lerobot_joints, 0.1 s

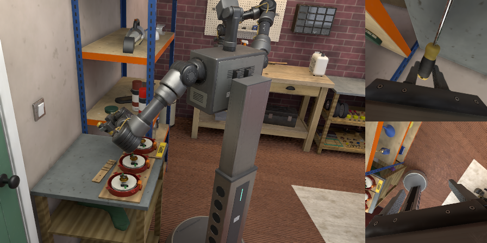R joints -29 137 39 127 -64 31 162, 411 -343 452, 0 0 -100, 0 -100 0, 110. L joints -4 50 -23 114 7 -56 -101, 515 442 139, 77 22 -60, -47 83 -30, 33. Torso joints 920. Base. Camera -910 1109 949, 67 -60 -44, -63 -77 7
{"right_j1.pos": -28.9, "right_j2.pos": 137.2, "right_j3.pos": 39.4, "right_j4.pos": 126.7, "right_j5.pos": -63.7, "right_j6.pos": 31.1, "right_j7.pos": 161.9, "right_grip.pos": 100, "left_j1.pos": -3.7, "left_j2.pos": 49.8, "left_j3.pos": -23.3, "left_j4.pos": 114.2, "left_j5.pos": 6.9, "left_j6.pos": -55.5, "left_j7.pos": -100.5, "left_grip.pos": 30, "t1.pos": 920.5, "forward.pos": 0.0, "left.pos": 0.0, "turn_left.pos": 0.0}

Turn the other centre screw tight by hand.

{"right_j1.pos": -29.0, "right_j2.pos": 137.1, "right_j3.pos": 39.4, "right_j4.pos": 126.7, "right_j5.pos": -63.6, "right_j6.pos": 31.0, "right_j7.pos": 161.7, "right_grip.pos": 100, "left_j1.pos": 8.8, "left_j2.pos": 42.2, "left_j3.pos": -15.7, "left_j4.pos": 102.1, "left_j5.pos": -27.5, "left_j6.pos": -61.3, "left_j7.pos": -81.0, "left_grip.pos": 21, "t1.pos": 921.2, "forward.pos": 0.0, "left.pos": 0.0, "turn_left.pos": 0.0}
